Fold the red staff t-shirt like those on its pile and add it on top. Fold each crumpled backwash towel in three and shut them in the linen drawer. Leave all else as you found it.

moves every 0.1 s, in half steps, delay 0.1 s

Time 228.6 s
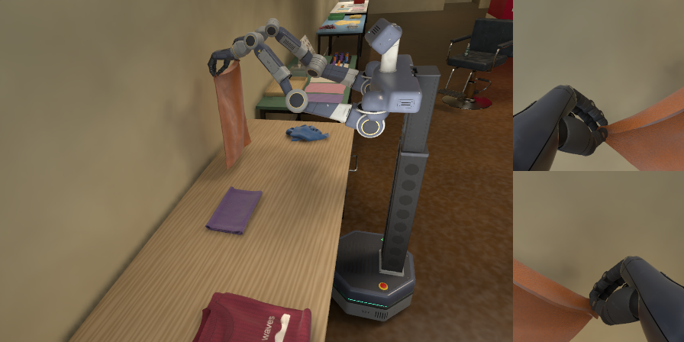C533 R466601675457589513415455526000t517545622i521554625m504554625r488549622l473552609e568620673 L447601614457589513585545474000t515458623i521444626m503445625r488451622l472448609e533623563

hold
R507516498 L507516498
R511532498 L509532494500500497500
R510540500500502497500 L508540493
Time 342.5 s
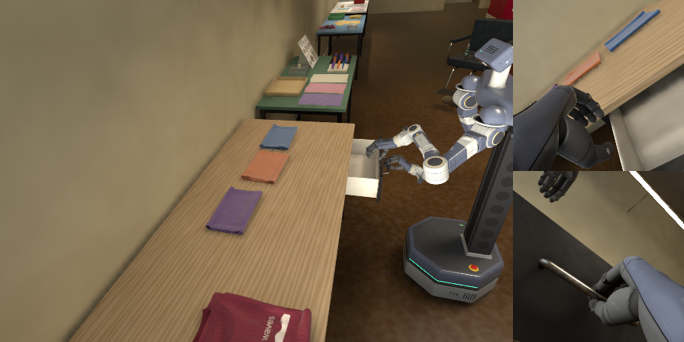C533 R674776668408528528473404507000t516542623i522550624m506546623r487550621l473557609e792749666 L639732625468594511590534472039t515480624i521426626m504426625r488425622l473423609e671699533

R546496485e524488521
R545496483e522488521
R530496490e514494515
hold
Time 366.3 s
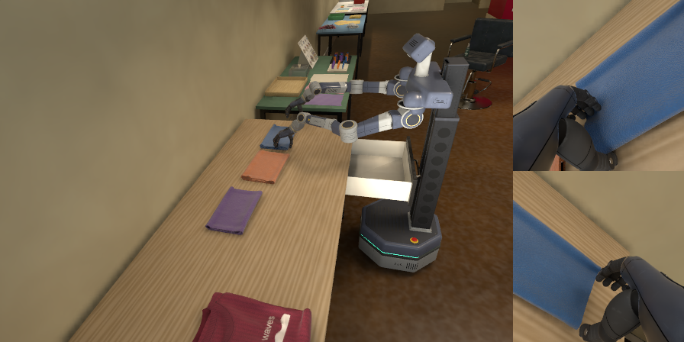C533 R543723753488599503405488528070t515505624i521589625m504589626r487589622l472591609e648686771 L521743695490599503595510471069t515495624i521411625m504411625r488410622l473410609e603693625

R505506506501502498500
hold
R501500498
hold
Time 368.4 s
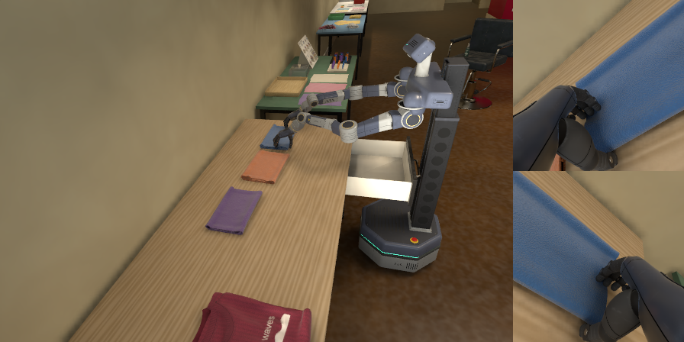C533 R540743755490599503405490529070t515505624i521589625m504589625r487589622l472591609e647694767 L521743695490599503595510470069t515495625i521411625m504411625r488410622l473410609e603693625

R497504500t500513500i500487500m500488500r500488500l500488501 L497506500t500490500i500513500m500512500r500512500l500511500
R496504502i500487500m500488500r500488500l500488500 L494506501t500489500i500512500m500512500r500512500
R496504502t500505500i500493500r500496500l500496499 L497506500t500490500i500511500m500511500r500506500l500503500
R496504502t501514498i500492499m500497500r500497500l500498500 L499506502t500492500i500505500m500505500r500505500l500504500
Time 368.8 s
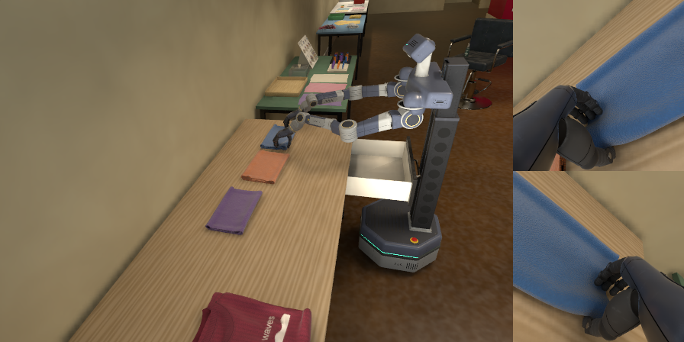C533 R539743755490599503405490529048t515516624i521579625m504579625r487577622l472579609e646694766 L520743695490599503595510470051t515486625i521421625m504420625r488422622l473421609e603693626

R498504503t502530493i500484498m500493499r500497500l500498500 L497506500t500497500i500505500m500505500r500504500
R496506502t504541486i499478495m500489498r500496500l500496500 L497506500t500497500
R496506502i499479495m500488498r500494500l500494500 L497506500t500494499i500504500r500506500l500505500
R497504500t501513495i500485496m500491499r500491500l500491500 L497506500t501486497i500507499m500504499l500505500
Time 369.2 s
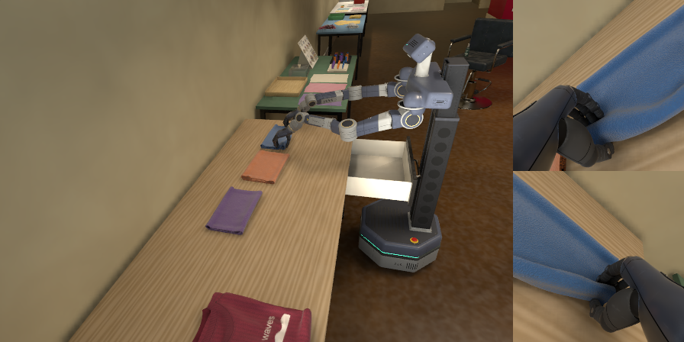C533 R537743755490599503405490529010t517544618i521567624m504570623r487574622l472576609e645694764 L519743696490599503595510471040t515481625i521426625m504426625r488426622l473424609e603693628

R498506503t500502500i500490498m500495500r500492500l500492500 L496506499t501482496i500510498m500505499r500505500l500505500
Rt499496503i500493500m500497501r500493500l500493500 L497506500t501489498i500507499r500504500l500504500
Rt498494503i500495500r500495500l500495500 Lt500498500m500503501r500504500l500504500
Rt498494503i500497500m500499501 Lt499504501i500502500r500504500l500504500
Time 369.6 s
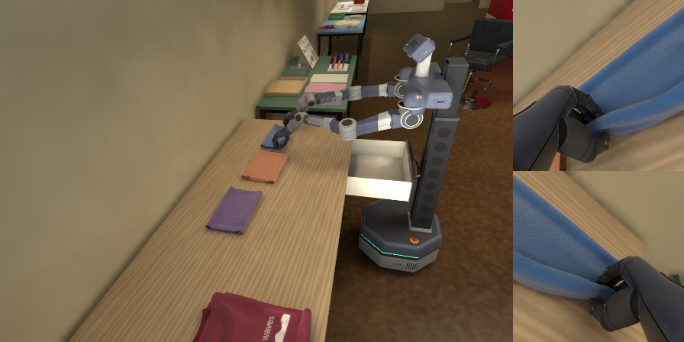C533 R536743755490599503405490529010t517540621i521565624m504565624r487564622l472566609e644693763 L517743696490599503595510470019t516466622i521433624m504431624r488432622l473430609e603692630

Rt498496502r500497500l500497500 Lt499504501r500504500l500503500
Rt499496501 Lt499504501i500501500l500502500
Rt499497501
R504506501i500499501r500499500 Lt500503501l500501500
Rt499498501 Li500500501
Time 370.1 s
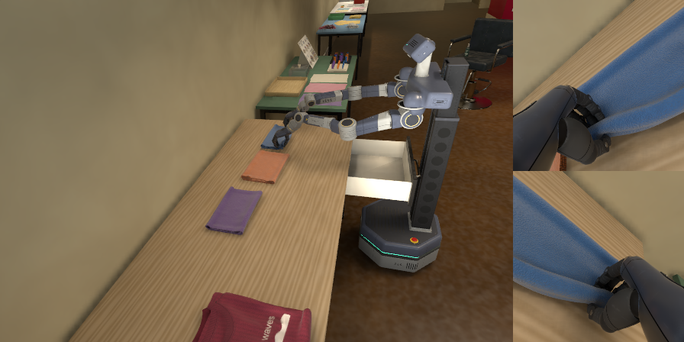C533 R536743756490599503405490529016t516533623i521564625m504564624r487561622l472563609e644693763 L517743696490599503595510470024t515472623i521433625m504432625r488436622l473434609e603692630

Rm500501501
Rm500500501r500499500l500499500 Lr500501500l500501500
Rm500499501r500498500l500498500 Li500501500m500501500r500502500
R502508501t501507498i500496499m500498500 Lt500494499i500504499m500503500l500501500
Rt501515496i500492498m500496499 L501508498t501486496i500508498m500505499
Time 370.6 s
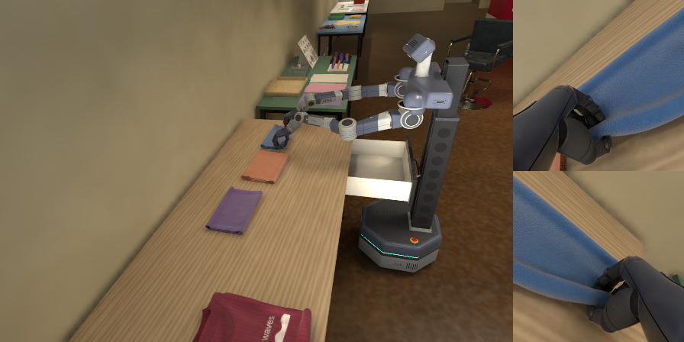C533 R536743756490599503405490529018t515531624i521563625m504564625r487559622l472561609e644693763 L517743696490599503595510470026t515473624i521433625m504432625r488437622l472436609e603692630

R500508503t502521492i500488496m500494498 L500508500t502479493i500512496m500507498l500501500
Rl501499500 L500506500t501482494i500511497r500501500
R500506503t501517494m500495499r500499500 L500506500m500505499r500501500l500501500
R500506503 L500506500l500501500
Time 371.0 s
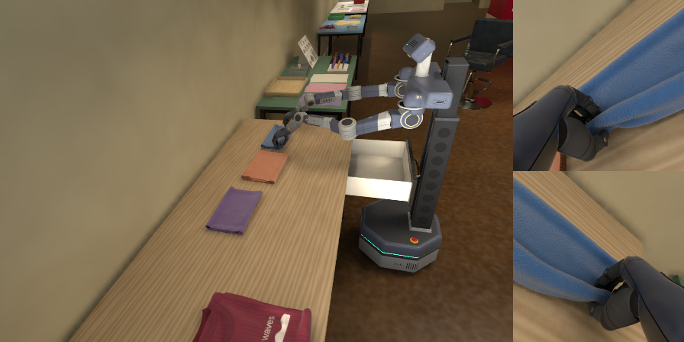C533 R535743756490599503405490529008t516538622i521561625m504562624r487558622l472560609e643693762 L517743696490599503595510470011t517462621i521437624m504435624r488439622l472436609e603692631

Rt501516494i499490497m500495499l500499500 Lt501488496i500510498m500506500r500502500l500502500
Rt501517494i499489497r500499500l500498500 Lm501505499
Rt501517493 Lt501486495m501506499l500502500
Rm500495498r500498500 Li499511497m500506499r500502500l500502500
Rt501518493i500488496m500494499l500499500 Lt500485495l500502500
Lm500506498r500502500l500502500
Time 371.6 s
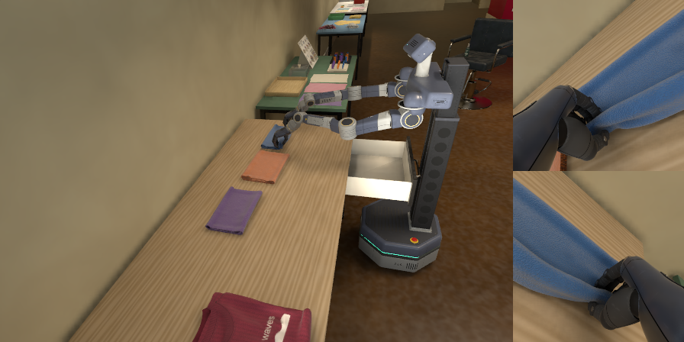C533 R535743756490599503405490529008t516538623i521560625m504561624r487556622l473558609e643693761 L516743696490599503595510470010t517463622i521439625m504438625r488441622l472440609e603692632

Lt501484494i500511496m501507498r500502500l500502500
R502506501r500499500l500499500 L502506497t501483494i500512496r500503500
R500496503500500500500 L501496498500500500500
R502486504500500503500i499488496e500488507 L501486498500500503500
R502478504502500504500t501519493m501494498 L501476498502500504500m500506498l500501500
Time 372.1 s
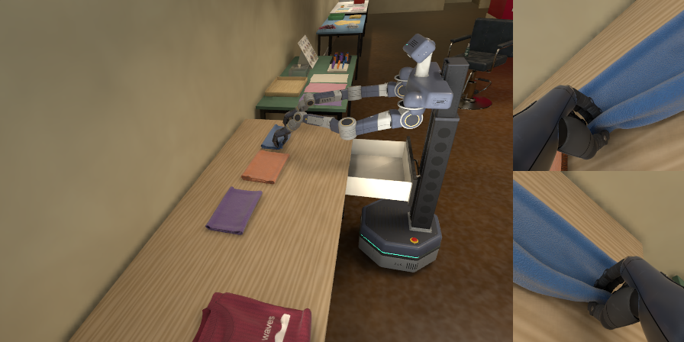C533 R535742756490599503405490529007t516538623i521560625m504560625r487555622l472557609e643693761 L516742696490599503595511470008t517462623i521439625m505439625r488444622l472442609e603692631

R500470503501502506500 L501470498504500505500t501483493i499513496m500506498e496486492
R503470500501500506500i500487496r500499500l500499500 L501468498502500507500r500501499l500501500
R503468500501500506500t501519492 L501470498501500506500m500506498r500502499
R502464501502500507500 L503464500502500507500t501482493l500501500
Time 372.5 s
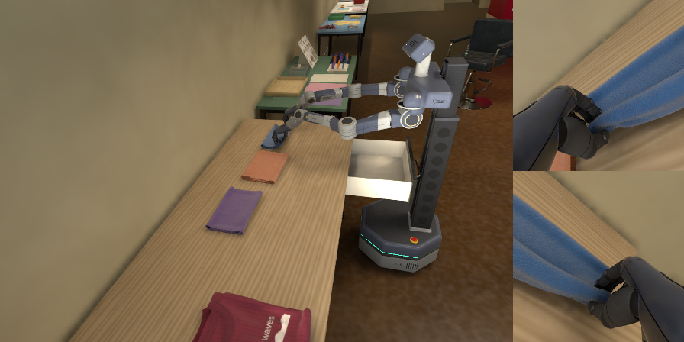C533 R534736756486599504405486529006t516538623i521560626m504559625r487554622l472556609e644690764 L516736696486599504594515471007t517462623i521440626m504440625r488444622l472443609e602689628

R502456501503500510500i499486495m500494497 L503456500503500510500
R504454498503500510500 L501454498503500510500m500507497
R504454498503500510500r500499500 L503454500503500510500i499514495l500501500
R503454500503500510500t501519492 L504452498503500510500
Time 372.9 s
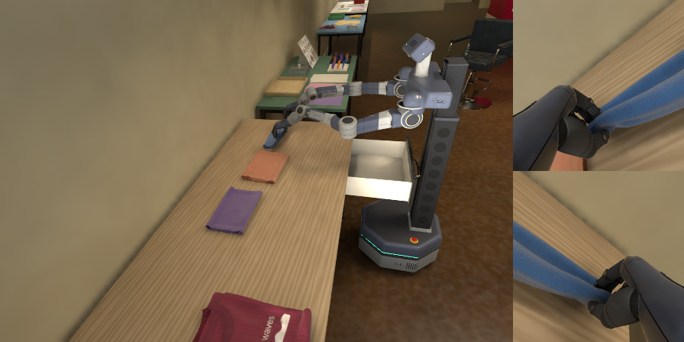C533 R534727757480598506407479529006t516539623i521560626m504559625r487554622l472556609e646687767 L515727696479598506593522471007t517462623i521439626m504440625r488445621l472444609e602687625

R503454500504500511500 L504454498504500511500r500501500e498482486
R508456499503500510500 L507456498503500510500
R514458495503500510500 L512458497503500510500
R515456496503500510500e512484517 L515458496503500510500
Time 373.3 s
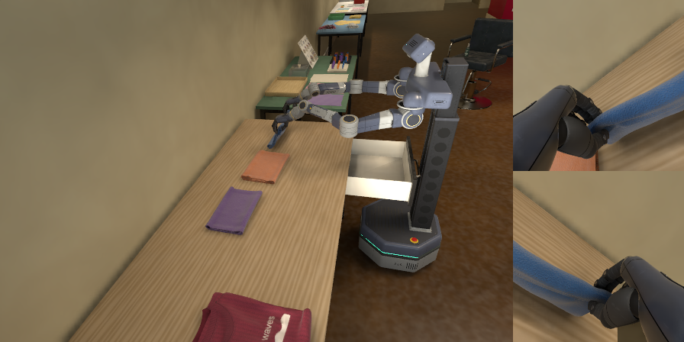C533 R534717757472596508409471528006t516539623i521560626m504559625r487553622l472556609e647685770 L516717696472596509591529471007t517461623i520439626m504440625r488445622l472444609e602683621

R516458495503500510500e511482516 L516458495503500510500
R515458496501500508500 L516456495503500510500r500501500
R514460495502500507500 L514460495502500507500
R510474497502500504500 L510476497502500504500
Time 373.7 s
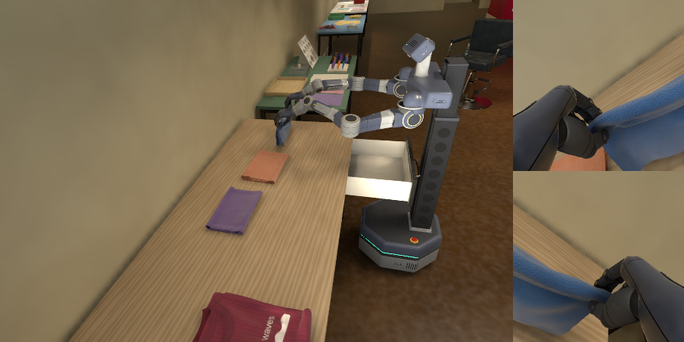C533 R537708756466593510411464528006t516539623i521560626m504560625r487553622l472556609e650682774 L519708695465593511589536472006t517461623i520439626m504440625r488445622l472444609e602681616

hold
hold
hold
hold
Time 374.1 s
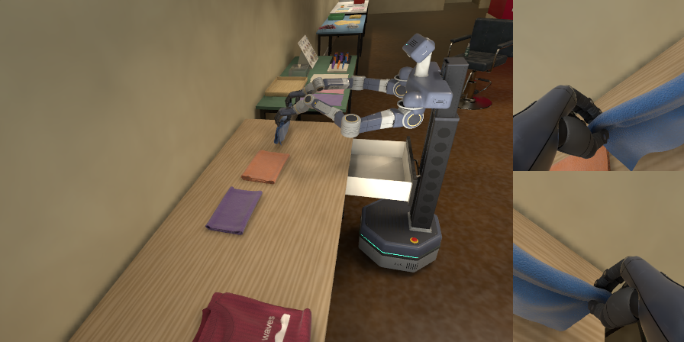C533 R537706756465593511411463527006t516539623i521560626m504560625r487553622l472556609e651681775 L519706695465593511589537472006t517461623i520439626m504440625r488446622l472444609e602680615

hold
hold
hold
hold
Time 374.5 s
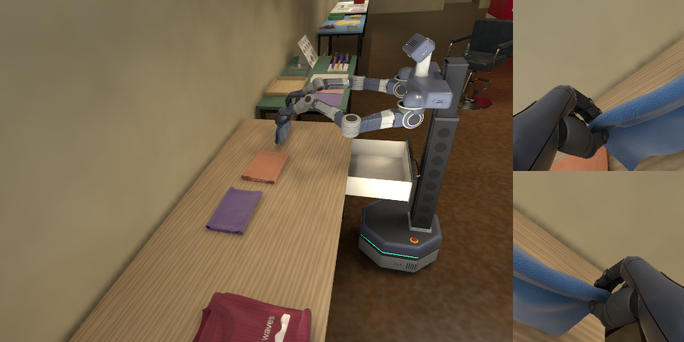C533 R538706756465593511411463527006t516539623i521560626m504560625r487553622l472556609e651681775 L519706695465593511589537472006t517461623i520439626m504440625r488446622l472444609e602680615

hold
hold
hold
hold
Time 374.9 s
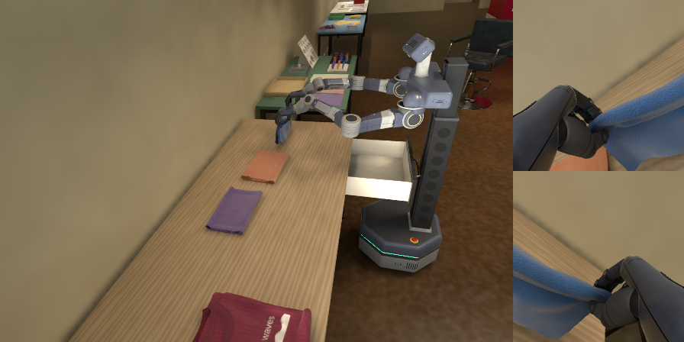C533 R538706756465593511411463527006t516539623i521560626m504560625r487553622l472556609e651681775 L519706695465593511589537472006t517461623i520439626m504440625r488446622l472444609e602680615

hold
hold
hold
hold
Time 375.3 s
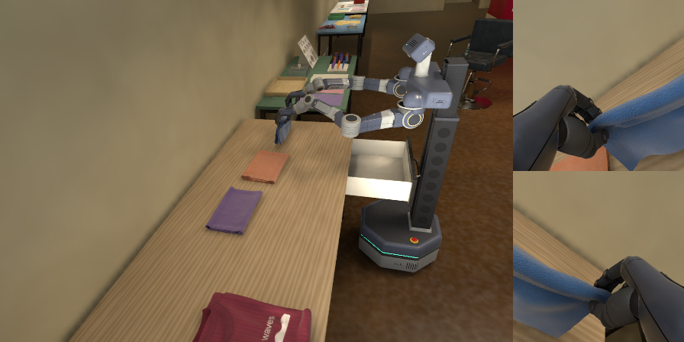C533 R538706756465593511411463527006t516539623i521560626m504560625r487553622l472556609e651681775 L519706695465593511589537472006t517461623i520439626m504440625r488446622l472444609e602680615

hold
hold
hold
hold
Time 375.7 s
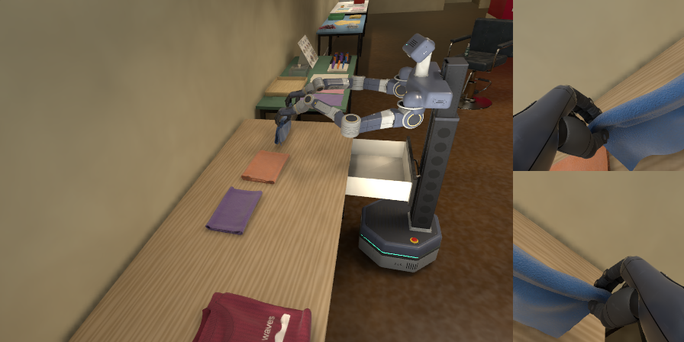C533 R538706756465593511411463527006t516539623i521560626m504560625r487553622l472556609e651681775 L519706695465593511589537472006t517461623i520439626m504440625r488446622l472444609e602680615

hold
B496501500
B488502500
B476504500
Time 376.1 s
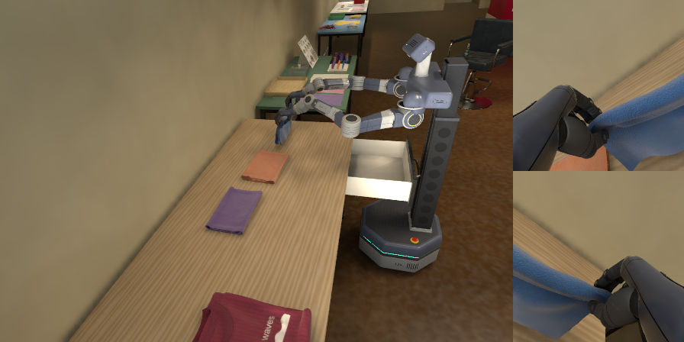C533 R538707755465593510411464527006t516539623i521560626m504560625r487553622l472556609e651681775 L520707695465593511589537472006t517461623i520439626m504440625r488446622l472444609e603680615

R510492497 B465506500
B456508499
B449509499
B442510500
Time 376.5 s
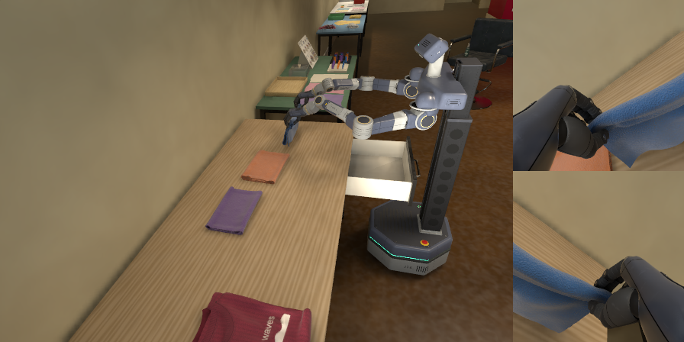C533 R554706748465593511411463527006t516539623i521560626m504560625r487553622l472556609e665681769 L535706687464593511588537472006t517461623i520439626m504440625r488446622l472444609e615680608

B438510500
B436511499
B436511499
B438511500
